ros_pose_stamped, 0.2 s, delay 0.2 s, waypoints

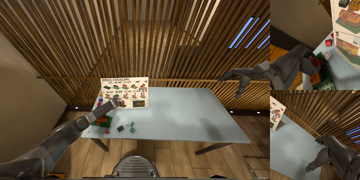R 395 -470 444, 0 0 -100, 100 0 0, 96, tips 15 -12 123, 21 106 124, 4 106 125, -13 107 122, -28 104 102. L 459 291 50, -14 20 -97, -16 -97 -17, 16, tips 15 -24 124, 15 -67 126, 7 -44 66, -10 -42 59, -21 -41 53. Base. Head 0 46. Camera 72 -2 759, 70 0 -72, 0 -100 0
right_pose: {position: {x: 0.3951, y: -0.4698, z: 0.4437}, orientation: {x: -0.707, y: -0.707, z: 0.001, w: 0.001}}
right_gripper: {position: 0.0960}
right_thumb: {thumb_x: 0.0150, thumb_y: -0.0120, thumb_z: 0.1231}
right_index: {index_x: 0.0211, index_y: 0.1056, index_z: 0.1242}
right_middle: {middle_x: 0.0040, middle_y: 0.1063, middle_z: 0.1253}
right_ring: {ring_x: -0.0125, ring_y: 0.1067, ring_z: 0.1216}
right_little: {little_x: -0.0281, little_y: 0.1044, little_z: 0.1022}
left_pose: {position: {x: 0.4590, y: 0.2908, z: 0.0502}, orientation: {x: -0.990, y: 0.073, z: 0.076, w: 0.093}}
left_gripper: {position: 0.0160}
left_thumb: {thumb_x: 0.0152, thumb_y: -0.0244, thumb_z: 0.1243}
left_index: {index_x: 0.0152, index_y: -0.0670, index_z: 0.1257}
left_middle: {middle_x: 0.0068, middle_y: -0.0439, middle_z: 0.0659}
left_ring: {ring_x: -0.0098, ring_y: -0.0420, ring_z: 0.0590}
left_little: {little_x: -0.0213, little_y: -0.0406, little_z: 0.0534}
base: {forward: 0.0000, left: 0.0000, turn_left: 0.000}
head: {pan: 0.000, tilt: 0.801}

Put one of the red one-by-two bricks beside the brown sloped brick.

right_pose: {position: {x: 0.3951, y: -0.4702, z: 0.4438}, orientation: {x: -0.707, y: -0.707, z: 0.000, w: 0.001}}
left_pose: {position: {x: 0.4590, y: 0.2968, z: 0.0502}, orientation: {x: -0.990, y: 0.073, z: 0.076, w: 0.093}}
left_gripper: {position: 0.0000}
left_thumb: {thumb_x: 0.0171, thumb_y: -0.0477, thumb_z: 0.1171}
left_index: {index_x: 0.0191, index_y: -0.0448, index_z: 0.1175}
left_middle: {middle_x: 0.0068, middle_y: -0.0439, middle_z: 0.0651}
left_ring: {ring_x: -0.0098, ring_y: -0.0420, ring_z: 0.0580}
left_little: {little_x: -0.0214, little_y: -0.0406, little_z: 0.0526}
base: {forward: -0.0003, left: 0.0004, turn_left: 0.000}
head: {pan: -0.001, tilt: 0.800}
